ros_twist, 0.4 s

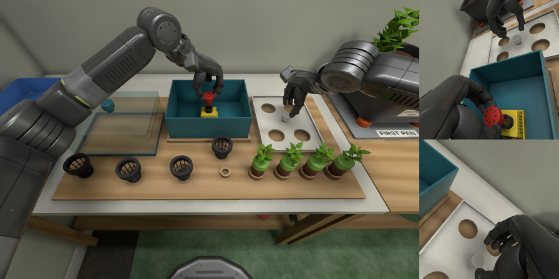R 592 -250 862, 0 0 -100, 100 -1 0, 40, tips 15 19 124, 21 74 126, 4 74 125, -12 75 122, -27 77 109. L 608 2 896, 0 0 -100, -50 86 0, 24, tips 15 -26 124, 23 -66 125, 4 -65 124, -11 -43 56, -22 -42 51. Base. Head 0 41. Camera 170 -1 1244, 61 0 -79, 0 -100 0

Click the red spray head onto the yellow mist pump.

right_twist: {linear: {x: 0.000, y: 0.000, z: 0.000}, angular: {x: 0.00, y: 0.00, z: 0.00}}
right_gripper: {position: 0.040}
right_thumb: {thumb_x: 0.000, thumb_y: 0.000, thumb_z: 0.000}
right_index: {index_x: 0.000, index_y: 0.000, index_z: 0.000}
right_middle: {middle_x: 0.000, middle_y: 0.000, middle_z: 0.000}
right_ring: {ring_x: 0.000, ring_y: 0.000, ring_z: 0.000}
right_little: {little_x: 0.000, little_y: 0.000, little_z: 0.000}
left_twist: {linear: {x: -0.003, y: 0.000, z: -0.014}, angular: {x: 0.00, y: 0.00, z: 0.00}}
left_gripper: {position: 0.009}
left_thumb: {thumb_x: -0.003, thumb_y: 0.000, thumb_z: 0.001}
left_index: {index_x: -0.002, index_y: 0.003, index_z: -0.001}
left_middle: {middle_x: 0.000, middle_y: 0.000, middle_z: 0.000}
left_ring: {ring_x: 0.000, ring_y: 0.000, ring_z: 0.000}
left_little: {little_x: 0.000, little_y: 0.000, little_z: 0.000}
cmd_vel: {linear: {x: 0.000, y: 0.000}, angular: {z: 0.000}}
head: {pan: 0.00, tilt: 0.00}
